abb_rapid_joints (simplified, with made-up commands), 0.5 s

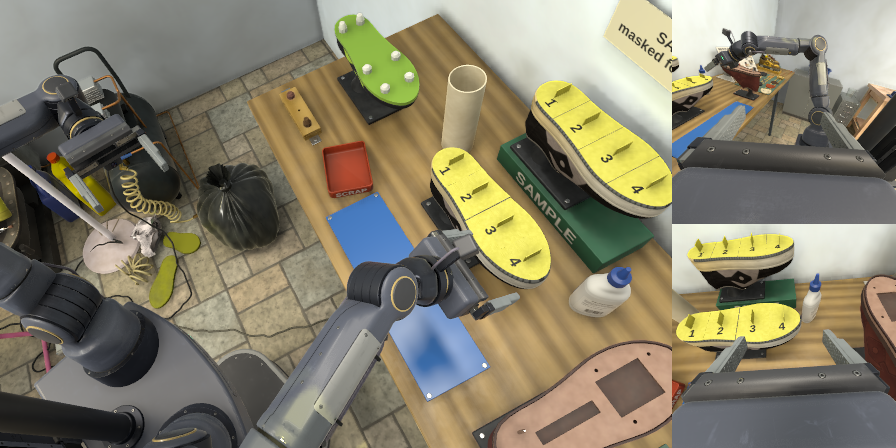R joints 35 18 44 87 110 -42 50, 617 -359 247, 75 -25 -61, -32 -95 0, 110. L joints -54 -9 -60 105 53 93 85, 319 137 347, -8 -99 -13, -99 7 11, 110. Torso joints 516. Camera 324 -452 941, 24 41 -88, 70 -70 -13
T_ROB_R: MoveAbsJ [34.9,18.0,43.6,87.0,110.3,-42.3,49.7], v10, fine, tool0;
T_ROB_R: g_MoveTo 110.0;
T_ROB_L: MoveAbsJ [-54.4,-9.3,-60.0,105.0,53.3,93.1,85.0], v10, fine, tool0;
T_ROB_L: g_MoveTo 110.0;
Set_torso [515.6];

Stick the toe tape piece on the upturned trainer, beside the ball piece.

Stop;
